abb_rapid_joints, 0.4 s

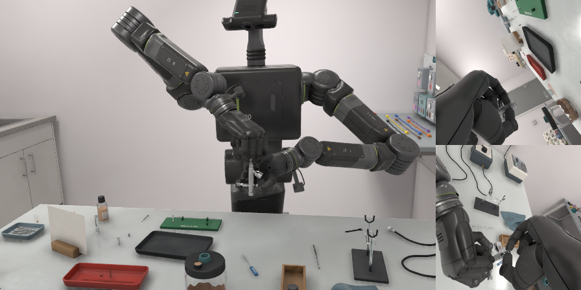R joints 136 25 -138 111 116 -19 11, 445 -40 217, 4 3 -100, 59 81 4, 0, tips 18 36 106, 19 54 108, 7 44 68, -10 41 60, -21 40 55. L joints 47 36 -70 121 15 -26 -41, 450 -47 151, 92 -34 -22, 35 94 0, 0, tips 18 -35 106, 19 -55 108, 7 -45 62, -11 -43 55, -23 -42 51. Torso joints 370. Base. Camera 1377 -72 502, -97 -5 -24, -4 100 -4
T_ROB_R: MoveAbsJ [136.1,25.3,-138.2,111.2,115.9,-19.0,11.1], vmax, fine, tool0;
T_ROB_R: g_MoveTo 0.0;
T_ROB_R: Set_thumb [17.7,35.8,106.0];
T_ROB_R: Set_index [19.4,54.2,108.0];
T_ROB_R: Set_middle [6.7,44.0,67.6];
T_ROB_R: Set_ring [-10.3,41.1,60.4];
T_ROB_R: Set_little [-21.4,40.1,54.7];
T_ROB_L: MoveAbsJ [47.2,36.2,-70.0,120.6,14.9,-26.3,-40.6], vmax, fine, tool0;
T_ROB_L: g_MoveTo 0.0;
T_ROB_L: Set_thumb [18.4,-35.3,106.0];
T_ROB_L: Set_index [18.9,-54.9,107.8];
T_ROB_L: Set_middle [6.6,-45.4,62.4];
T_ROB_L: Set_ring [-10.6,-43.3,55.3];
T_ROB_L: Set_little [-22.5,-42.4,50.9];
Set_torso [369.8];
Set_base [0.0,0.0,0.0];

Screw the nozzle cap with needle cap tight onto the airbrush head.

T_ROB_R: MoveAbsJ [144.9,14.8,-146.9,115.7,88.8,-14.2,60.3], vmax, fine, tool0;
T_ROB_R: Set_thumb [17.8,38.2,105.1];
T_ROB_R: Set_index [19.8,51.6,106.5];
T_ROB_R: Set_ring [-10.5,41.3,60.2];
T_ROB_R: Set_little [-21.0,40.0,55.0];
T_ROB_L: MoveAbsJ [47.4,36.2,-70.1,120.6,15.2,-26.5,-40.6], vmax, fine, tool0;
T_ROB_L: Set_thumb [20.6,-55.4,94.9];
T_ROB_L: Set_index [23.7,-34.2,90.8];
T_ROB_L: Set_middle [6.6,-45.4,61.9];
T_ROB_L: Set_ring [-10.8,-43.5,54.9];
T_ROB_L: Set_little [-21.6,-42.1,50.2];
